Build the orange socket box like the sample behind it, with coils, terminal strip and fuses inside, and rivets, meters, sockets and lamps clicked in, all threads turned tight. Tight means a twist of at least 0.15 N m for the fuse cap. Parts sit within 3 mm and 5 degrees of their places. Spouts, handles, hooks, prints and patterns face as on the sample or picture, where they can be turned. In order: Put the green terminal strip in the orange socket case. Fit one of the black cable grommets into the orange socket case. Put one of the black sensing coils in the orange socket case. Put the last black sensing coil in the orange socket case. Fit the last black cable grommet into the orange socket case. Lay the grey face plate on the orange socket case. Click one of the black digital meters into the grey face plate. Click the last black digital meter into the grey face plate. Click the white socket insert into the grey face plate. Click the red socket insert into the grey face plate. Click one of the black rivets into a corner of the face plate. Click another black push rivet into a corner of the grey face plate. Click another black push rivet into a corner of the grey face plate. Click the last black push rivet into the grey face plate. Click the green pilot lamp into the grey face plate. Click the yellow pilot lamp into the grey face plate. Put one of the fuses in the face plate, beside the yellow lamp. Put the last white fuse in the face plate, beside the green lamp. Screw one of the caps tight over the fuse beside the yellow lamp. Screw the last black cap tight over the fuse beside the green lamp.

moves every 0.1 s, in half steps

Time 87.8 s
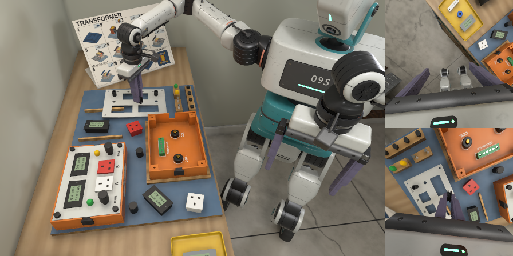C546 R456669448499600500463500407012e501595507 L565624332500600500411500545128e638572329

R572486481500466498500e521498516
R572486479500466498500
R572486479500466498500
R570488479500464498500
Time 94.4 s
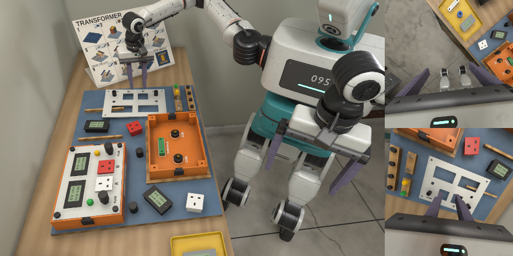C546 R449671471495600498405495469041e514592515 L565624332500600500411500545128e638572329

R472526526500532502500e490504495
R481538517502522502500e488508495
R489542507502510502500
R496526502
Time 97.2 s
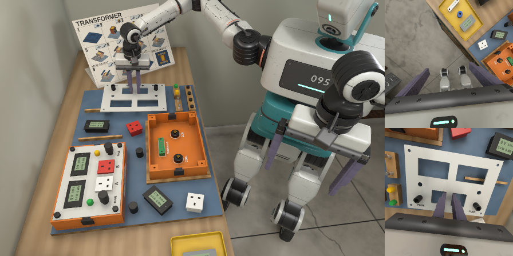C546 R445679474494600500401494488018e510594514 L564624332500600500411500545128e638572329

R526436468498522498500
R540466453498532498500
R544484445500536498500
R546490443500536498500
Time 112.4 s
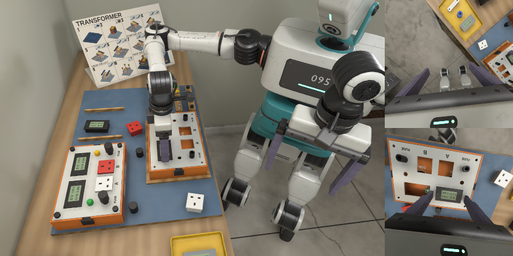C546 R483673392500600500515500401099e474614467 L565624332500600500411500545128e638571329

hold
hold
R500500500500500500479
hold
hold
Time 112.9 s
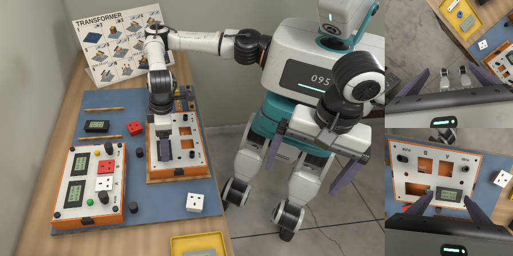C546 R483673392500600500515500401089e474614467 L565624332500600500411500545128e638571329

hold
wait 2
R500502500
R500510500
R498522500
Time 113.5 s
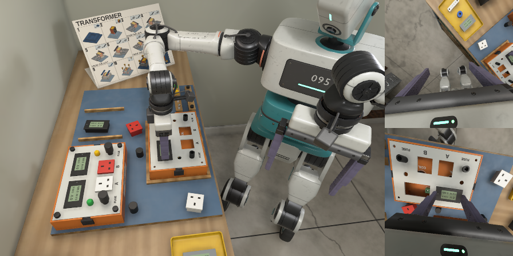C546 R483674392500600500515500401078e474614467 L565624332500600500411500545128e638571329

R498528500
R500530500
R500536502
R500542502
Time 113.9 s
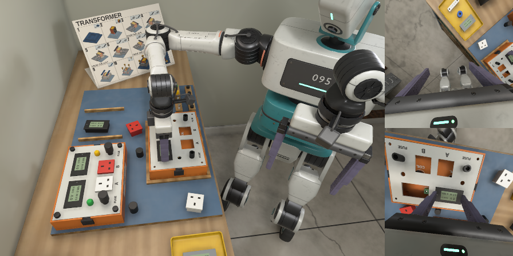C546 R483676392499600499515499401078e474615467 L565624332499600500411500545128e638571329

R500528500
R500512500
R500502500
R500494500
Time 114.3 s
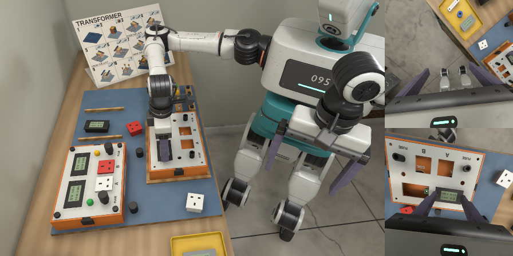C546 R483676392500600500515500401078e474615467 L565624332500600500411500545128e638572329

hold
R500496500
hold
hold
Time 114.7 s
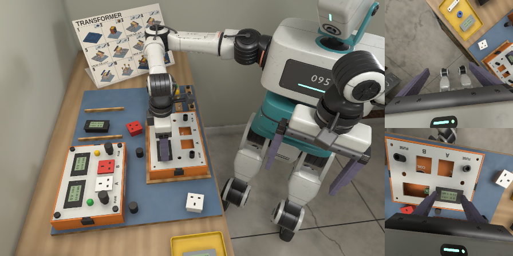C546 R483676392500600500515500401078e474615467 L565624332500600500411500545128e638571329

R492472505500500500488
R477450512
R452456524500502500500
R431474537500504500500
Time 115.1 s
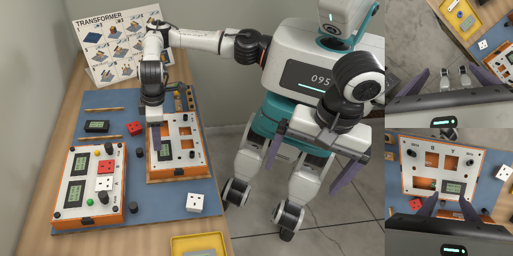C546 R475667396500600500514500401066e475612470 L565624332500600500411500545128e638571329

R418492544500504500500
R414504546500504500500
R412508546500504500500
R412510546500504500500
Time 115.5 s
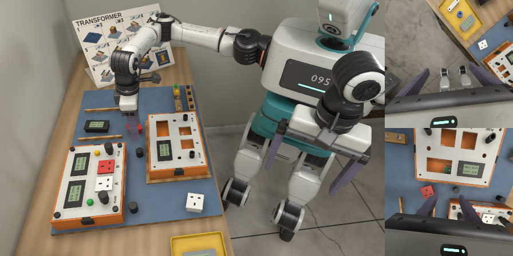C546 R456668406501600500511500401066e478609478 L565624332500600500411500545128e638571329

R412510546502504502500
R412510546502504502500
R414510546500504502500
R414508546500504502500
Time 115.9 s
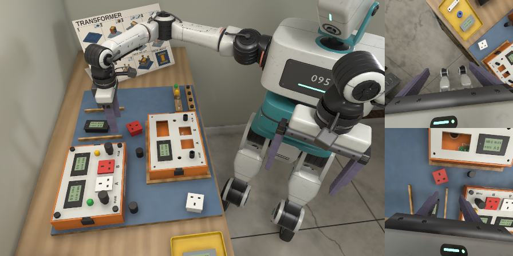C546 R437670417501600500508500400066e478608479 L565624332500600500411500545128e638571329

R412508546500504502500
R414512544500504502500
R423522540502504502500
R435532533502504502500
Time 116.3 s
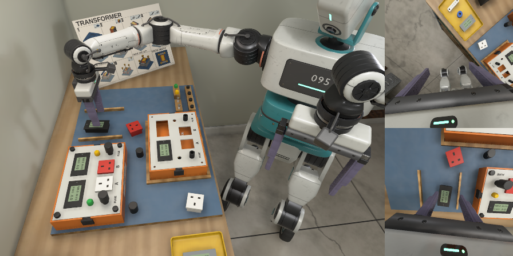C546 R419674426501600500505500400066e476611475 L565624332500600500411500545128e638571329

R456540521
R479540508
R494524502
R498506500
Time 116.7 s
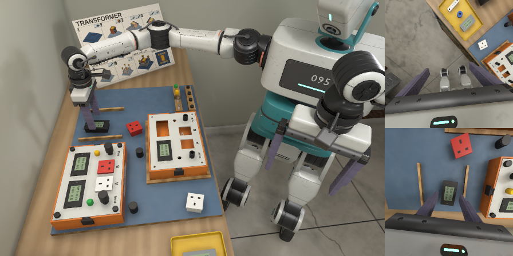C546 R414680428500600500504500400066e476613472 L565624332500600500411500545128e638571329

hold
hold
R502520500
R504540502500502500500
R504538502
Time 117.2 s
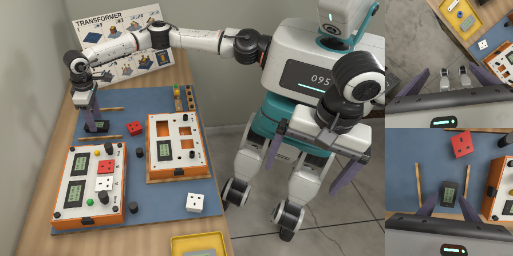C546 R415685428500600500504500400066e476614472 L565624332500600500411500545128e638571329

R502526502
R500514500
hold
hold
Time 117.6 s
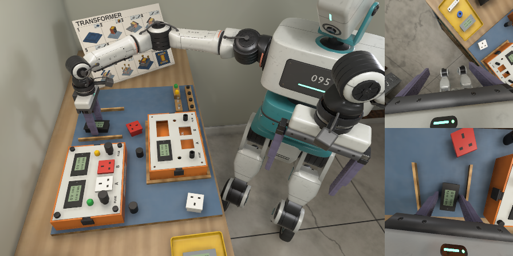C546 R415689429500600500503500400066e476614472 L565624332500600500411500545128e638571329

R500500500500500500471
hold
hold
hold
hold
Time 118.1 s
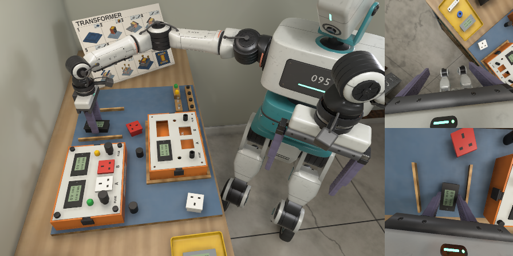C546 R415689429500600500503500400048e476614472 L565624332500600500411500545128e638571329

hold
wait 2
R506468498500504500500
R516440497500510500500
R533442494500522500500
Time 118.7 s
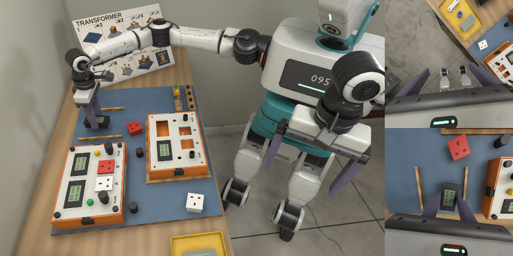C546 R417680428500600500497500400048e476612474 L565624332500600500411500545128e638571329

R549464492500532500500
R555478490500534500500
R557484492498536498500
R557486492498536498500
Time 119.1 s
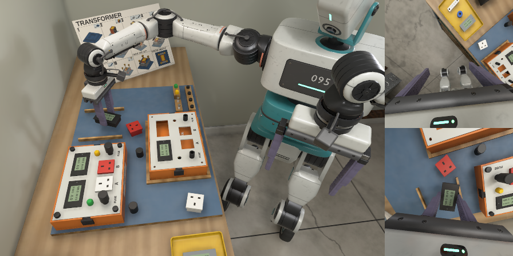C546 R429675426499600500470500404048e479607482 L565624332500600500411500545128e638571329

R557488492500536498500
R557488490500536498500
R555486490500536498500
R555486492500538498500
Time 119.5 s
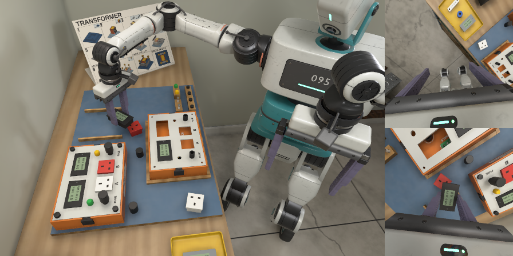C546 R442672424500600500445500416048e482603487 L565624332500600500411500545128e638571329

R555486492500538500500
R557486490498536500500
R557486490498536498500
R555486492500536498500
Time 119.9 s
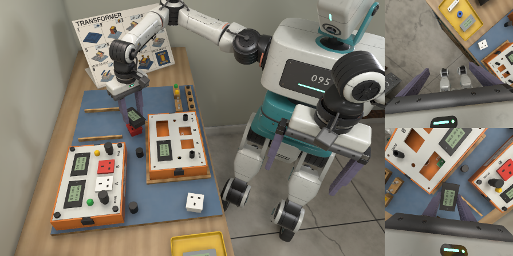C546 R455669423500600500424500435048e485599491 L565624332500600500411500545128e638571329

R555486490500536498500e507498511
R555486490500536500500e507498511
R555486492500536500500e506498506
R557486492500538498500
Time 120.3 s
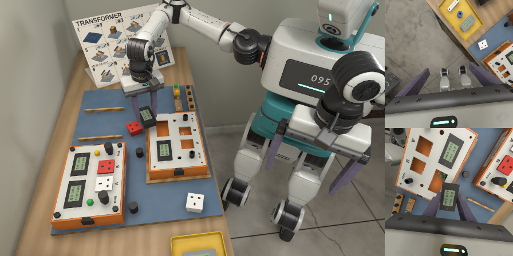C546 R467666421499600500409499459048e487598493 L565624332500600500411500545128e638572329

R555490492500536498500
R551506492500534498500
R547524491500532498500
R533536494500522500500
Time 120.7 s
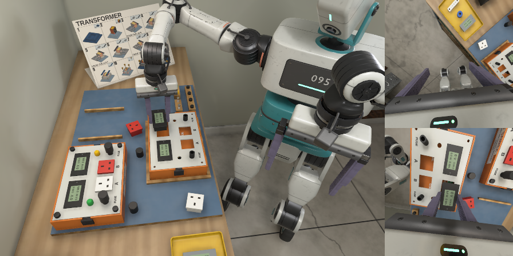C546 R478669419500600500402500483048e487598493 L565624332500600500411500545128e638572329

R516540499500510500500
R506526500
hold
hold
hold
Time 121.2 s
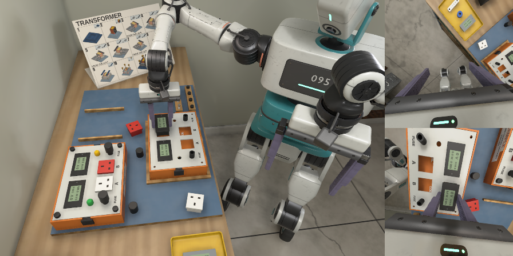C546 R479674419500600500401500485048e487598493 L565624332500600500411500545128e638572329

R500504500
R502508500
R502508500
R500508500
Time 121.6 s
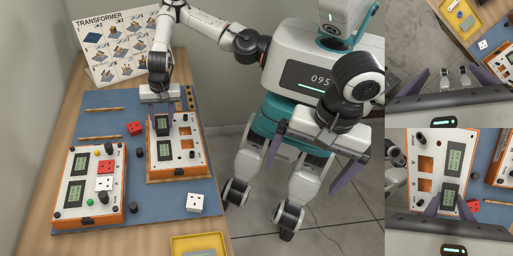C546 R479675419500600500401500485048e487598493 L565624332500600500411500545128e638572329

R500510500
R500514500
hold
hold
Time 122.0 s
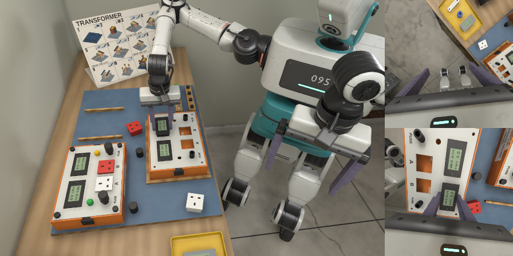C546 R479677419500600500401500485048e487598493 L565624332500600500411500545128e638572329

hold
R500500500500500500512
hold
hold
hold
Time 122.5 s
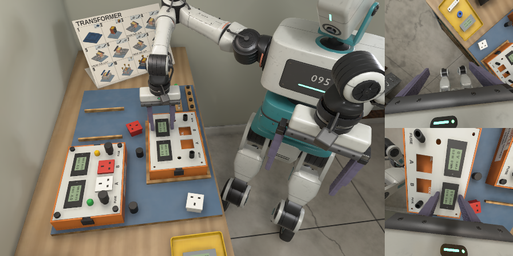C546 R479677419500600500401500485060e487598493 L565624332500600500411500545128e638572329

hold
hold
R500492500
R500476500
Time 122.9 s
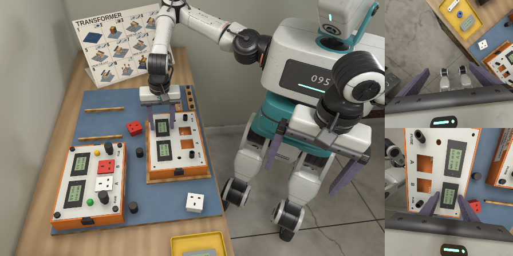C546 R479676419500600500401500485060e487598493 L565624332500600500411500545128e638572329

R500472500500500500472
hold
hold
R500500500
